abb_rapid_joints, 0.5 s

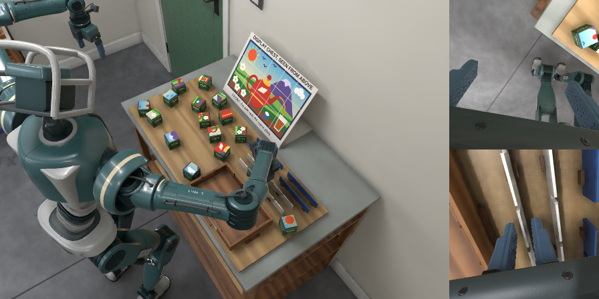R joints 97 71 -116 93 -89 70 -48, 435 -435 847, -1 0 -100, 94 -35 -1, 20. L joints -20 129 24 101 125 -83 24, 414 358 1104, 0 0 -100, 0 -100 0, 110. Torso joints 378. Base. Camera -205 -731 2011, 48 35 -81, 59 -81 0
T_ROB_R: MoveAbsJ [96.8,71.4,-116.5,93.1,-88.6,70.4,-48.4], vmax, fine, tool0;
T_ROB_R: g_MoveTo 19.8;
T_ROB_L: MoveAbsJ [-19.5,128.6,24.5,101.4,125.5,-83.4,24.3], vmax, fine, tool0;
T_ROB_L: g_MoveTo 110.0;
Set_torso [377.7];
Set_base [0.0,0.0,0.0];

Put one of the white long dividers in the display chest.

T_ROB_R: MoveAbsJ [95.2,71.0,-116.7,92.7,-89.2,68.3,-48.2], vmax, fine, tool0;
T_ROB_R: g_MoveTo 0.0;
Set_base [-0.2,0.0,0.0];
